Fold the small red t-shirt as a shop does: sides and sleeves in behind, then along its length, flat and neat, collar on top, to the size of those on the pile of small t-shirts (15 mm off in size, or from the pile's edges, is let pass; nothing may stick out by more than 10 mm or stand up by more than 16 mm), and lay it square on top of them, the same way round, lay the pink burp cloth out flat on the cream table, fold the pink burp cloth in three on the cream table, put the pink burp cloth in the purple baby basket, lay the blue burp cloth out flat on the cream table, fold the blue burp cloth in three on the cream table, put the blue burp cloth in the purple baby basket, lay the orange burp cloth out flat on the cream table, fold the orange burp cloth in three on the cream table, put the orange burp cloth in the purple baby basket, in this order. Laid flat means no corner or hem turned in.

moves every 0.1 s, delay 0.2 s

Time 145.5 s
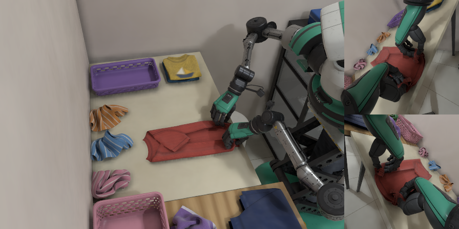C544 R557748494500600500428500431003t516544620i520560624m504564624r488563622l472566610e599695594 L564749467497600501594503465005t517458619i521440623m504436623r488436622l472434610e619711379

R498501499t501507498i500494499m500497500r500498500l500498500 L498501501m500503500
R498502498r500498500l500498500 L498501501r500502500l500502500
R498502498t500508497i500493498m500497499r500498500l500497500 L497501501t500493498i500506499m500503500r500503500l500502500
R498502498t500509497i500493498r500498500 L497501501l500502500
R498502498 L497502501l500502500
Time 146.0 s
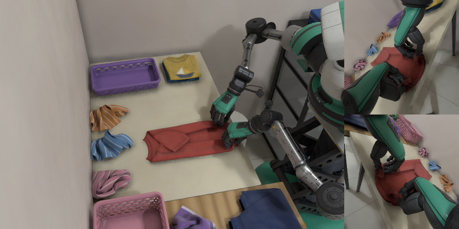C544 R557748494500600500428500431001t517543621i521559624m504561624r488559622l472562610e598696593 L563749468497600501594503465002t517458620i521442623m504440623r488440622l472438610e618711380

Rm500498500 L498502500t500491497i500507498m500503500r500502500l500502500
Ri500492498m500497500r500499500l500499500 Ll500502500
Rt500510496 Lr500502500
Ri499492497r500499500 Lt500490496i499508497m500503499l500502500
R499501500t500511496i499492497m500497499r500498500l500499500 Lr500502500
R499497500500500499500 L499497499500500499500
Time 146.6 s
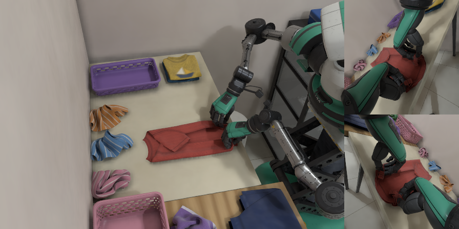C544 R556748493500600500428500431001t517543621i521558625m504559624r488557622l472559610e598696593 L562749468497600501594503465000t517457621i521442624m504443624r488444622l472442610e618711380

R499492501500500498500i500491497 L499492498500500498500
R498487501500500498500l500499500 L498488497500500498500e496491498
R498485501501500498500m501496499 L498485498501500498500
R497485500501500497500 L497484498501500498500
R496484499500500497500i499490497 L496484499500500497500
